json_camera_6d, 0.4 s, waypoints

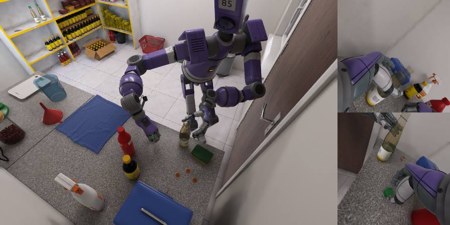R -87 123 844, 0 64 76, 73 52 -44, 36, tips 15 22 124, 24 74 125, 6 73 125, -10 40 66. L 98 68 758, -87 46 -21, -48 -67 56, 72, tips 15 -4 124, 21 -91 126, 4 -90 125, -12 -91 122. Camera 1632, 0 -65 -76
{"right": {"position": [-0.087, 0.123, 0.844], "rotation": [0.680, -0.561, 0.472, 0.733, 0.520, -0.438], "gripper": 0.036, "thumb": [0.015, 0.022, 0.124], "index": [0.024, 0.074, 0.125], "middle": [0.006, 0.073, 0.125], "ring": [-0.010, 0.040, 0.066]}, "left": {"position": [0.098, 0.068, 0.758], "rotation": [-0.119, -0.588, -0.800, -0.485, -0.669, 0.564], "gripper": 0.072, "thumb": [0.015, -0.004, 0.124], "index": [0.021, -0.091, 0.126], "middle": [0.004, -0.090, 0.125], "ring": [-0.012, -0.091, 0.122]}}

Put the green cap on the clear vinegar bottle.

{"right": {"position": [-0.087, 0.136, 0.861], "rotation": [0.680, -0.556, 0.479, 0.734, 0.521, -0.436], "gripper": 0.040, "thumb": [0.015, 0.019, 0.125], "index": [0.024, 0.074, 0.126], "middle": [0.006, 0.074, 0.126], "ring": [-0.010, 0.040, 0.066]}, "left": {"position": [0.058, 0.118, 0.785], "rotation": [-0.123, -0.593, -0.796, -0.447, -0.683, 0.578], "gripper": 0.071, "thumb": [0.015, -0.004, 0.124], "index": [0.021, -0.090, 0.126], "middle": [0.004, -0.090, 0.126], "ring": [-0.012, -0.091, 0.122]}}
